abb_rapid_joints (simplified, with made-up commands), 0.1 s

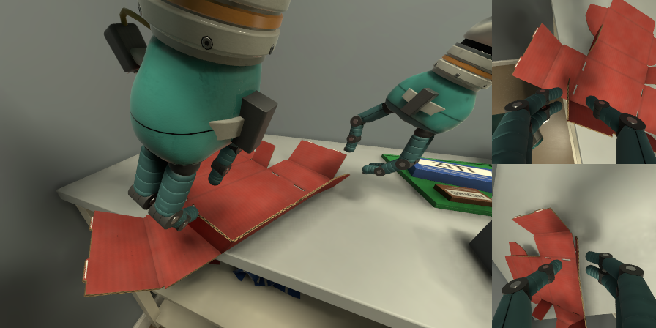R joints 67 76 -63 117 -105 58 28, 486 -224 931, 37 25 -89, -77 -46 -45, 35, tips 0 -26 145, 12 25 147, -12 25 147. L joints 102 33 -87 125 -105 98 81, 353 53 950, 37 25 -89, 81 -56 18, 34, tips 0 26 146, 12 -25 147, -12 -25 147. Torso joints 481. Base. Head 0 28. Camera 199 0 1064, 88 0 -47, 0 -100 0
T_ROB_R: MoveAbsJ [67.3,76.3,-62.8,116.5,-105.1,58.2,28.0], v10, fine, tool0;
T_ROB_R: g_MoveTo 34.5;
T_ROB_R: Set_thumb [0.0,-26.4,145.5];
T_ROB_R: Set_index [11.5,25.1,146.5];
T_ROB_R: Set_middle [-11.5,25.2,146.6];
T_ROB_L: MoveAbsJ [102.3,33.0,-86.7,125.0,-105.1,98.0,81.3], v10, fine, tool0;
T_ROB_L: g_MoveTo 34.1;
T_ROB_L: Set_thumb [0.0,26.3,145.7];
T_ROB_L: Set_index [11.5,-24.9,146.6];
T_ROB_L: Set_middle [-11.5,-25.0,146.7];
Set_torso [481.3];
Set_base [0.0,0.0,0.0];
Set_head [0.1,27.9];

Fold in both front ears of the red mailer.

T_ROB_R: MoveAbsJ [65.9,78.3,-62.1,117.6,-104.6,56.4,30.3], v100, fine, tool0;
T_ROB_R: g_MoveTo 34.1;
T_ROB_R: Set_thumb [0.0,-26.7,145.7];
T_ROB_R: Set_index [11.5,25.0,146.6];
T_ROB_R: Set_middle [-11.5,25.1,146.6];
T_ROB_L: MoveAbsJ [104.6,31.5,-88.2,125.5,-102.6,97.3,86.0], v150, fine, tool0;
T_ROB_L: Set_thumb [0.0,26.5,145.7];
T_ROB_L: Set_index [11.5,-24.8,146.6];
T_ROB_L: Set_middle [-11.5,-24.8,146.7];
Set_torso [480.4];
Set_base [0.1,0.0,0.0];
